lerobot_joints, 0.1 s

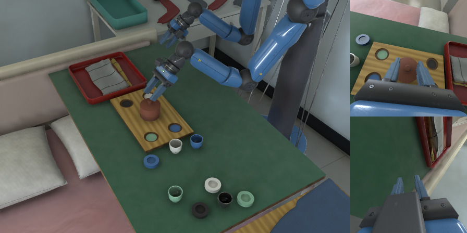R joints 4 -6 134 3 -86 -93, 502 -235 87, 67 0 -75, 75 0 67, 33. L joints -8 21 107 -18 -86 -160, 665 198 130, 68 21 -71, 29 -96 0, 44. Torso joints 547. Base. Camera 884 1376 1097, -20 -71 -67, -97 25 2
{"right_j1.pos": 4.3, "right_j2.pos": -5.6, "right_j3.pos": 133.7, "right_j4.pos": 3.1, "right_j5.pos": -86.4, "right_j6.pos": -93.5, "right_grip.pos": 35, "left_j1.pos": -8.4, "left_j2.pos": 20.8, "left_j3.pos": 106.5, "left_j4.pos": -17.8, "left_j5.pos": -85.5, "left_j6.pos": -160.2, "left_grip.pos": 47, "t1.pos": 546.9, "forward.pos": 0.0, "left.pos": 0.0, "turn_left.pos": 0.0}

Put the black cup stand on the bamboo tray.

{"right_j1.pos": 4.3, "right_j2.pos": -5.6, "right_j3.pos": 133.7, "right_j4.pos": 3.0, "right_j5.pos": -86.4, "right_j6.pos": -93.4, "right_grip.pos": 35, "left_j1.pos": -6.8, "left_j2.pos": 21.0, "left_j3.pos": 106.7, "left_j4.pos": -17.3, "left_j5.pos": -86.3, "left_j6.pos": -160.2, "left_grip.pos": 52, "t1.pos": 546.9, "forward.pos": 0.0, "left.pos": -0.1, "turn_left.pos": 0.0}
